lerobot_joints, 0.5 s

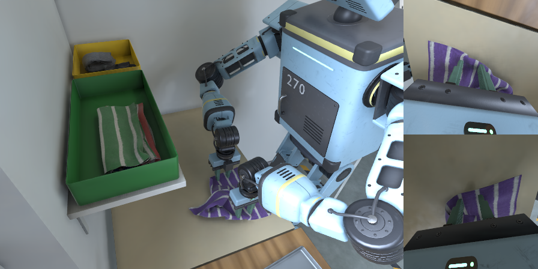R joints 70 19 -96 98 58 -80 -6, 349 -37 794, 0 0 -100, -100 1 0, 34. L joints 77 37 -101 110 61 -74 -10, 356 147 812, 1 0 -100, 100 1 1, 35. Torso joints 502. Base. Camera 669 521 1553, -29 -71 -65, -93 36 1
{"right_j1.pos": 70.0, "right_j2.pos": 19.0, "right_j3.pos": -95.9, "right_j4.pos": 98.4, "right_j5.pos": 57.8, "right_j6.pos": -79.6, "right_j7.pos": -5.6, "right_grip.pos": 31, "left_j1.pos": 76.6, "left_j2.pos": 36.7, "left_j3.pos": -100.9, "left_j4.pos": 109.7, "left_j5.pos": 60.8, "left_j6.pos": -73.6, "left_j7.pos": -10.3, "left_grip.pos": 31, "t1.pos": 502.0, "forward.pos": 0.0, "left.pos": 0.0, "turn_left.pos": 0.0}

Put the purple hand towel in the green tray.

{"right_j1.pos": 69.9, "right_j2.pos": 19.1, "right_j3.pos": -95.9, "right_j4.pos": 98.3, "right_j5.pos": 57.7, "right_j6.pos": -79.3, "right_j7.pos": -5.7, "right_grip.pos": 31, "left_j1.pos": 75.7, "left_j2.pos": 33.4, "left_j3.pos": -102.6, "left_j4.pos": 106.3, "left_j5.pos": 59.7, "left_j6.pos": -71.9, "left_j7.pos": -9.3, "left_grip.pos": 29, "t1.pos": 501.5, "forward.pos": 0.0, "left.pos": -0.2, "turn_left.pos": 0.0}
